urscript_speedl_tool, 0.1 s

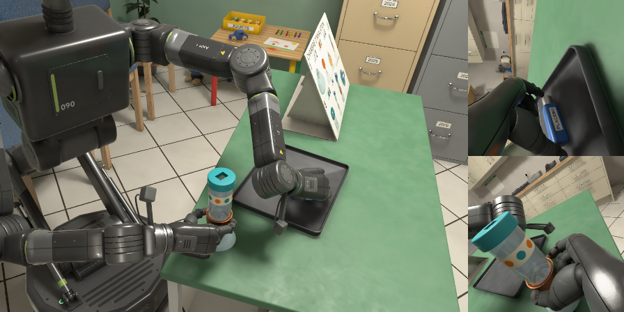R 7 653 627, 40 34 85, 91 0 -42, 35, tips 15 13 125, 15 80 125, 6 45 63, -10 42 56, -22 41 51. L 238 701 776, 7 71 70, -100 6 5, 67, tips 15 10 124, 15 -102 125, 6 -44 74, -10 -40 66, -22 -39 59. Base. Camera 729, 4 61 79, 100 -6 0

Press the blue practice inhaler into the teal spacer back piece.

speedl(in_tool([0.000, 0.000, 0.000, 0.00, 0.00, 0.00]), a=5) # right
rq_move(203) # right
set_thumb([0.000, 0.000, 0.000]) # right
set_index([0.000, 0.000, 0.000]) # right
set_middle([0.000, 0.000, 0.000]) # right
set_ring([0.000, 0.000, 0.000]) # right
set_little([0.000, 0.000, 0.000]) # right
speedl(in_tool([0.000, 0.000, 0.000, 0.00, 0.00, 0.00]), a=5) # left
rq_move(101) # left
set_thumb([0.000, -0.049, -0.004]) # left
set_index([0.000, 0.050, -0.004]) # left
set_middle([0.000, 0.000, 0.000]) # left
set_ring([0.000, 0.000, 0.000]) # left
set_little([0.000, 0.000, 0.000]) # left
set_base([0.000, 0.000, 0.00])
